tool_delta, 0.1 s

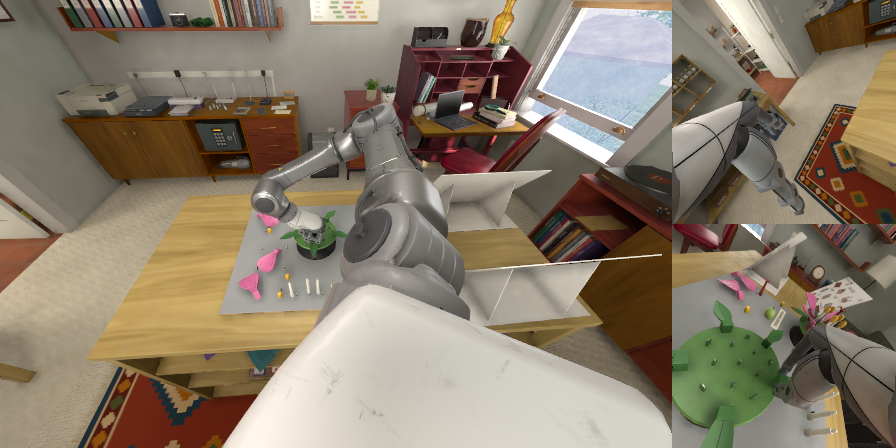R -72 585 500, 3 100 0, 100 -3 1, 4, tips 16 35 133, 18 62 135, 7 49 67, -12 46 60. L -563 214 -27, 0 100 0, 90 0 -43, 104, tips 9 10 133, 25 -112 135, 6 -113 135, -11 -113 131. Base. Head -65 45. Camera 697, 0 71 70, 100 0 0

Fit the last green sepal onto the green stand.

R500500500500500500496t504529488i505473486m500499500r500500500 L500500500500500500500 B500500500 E501500
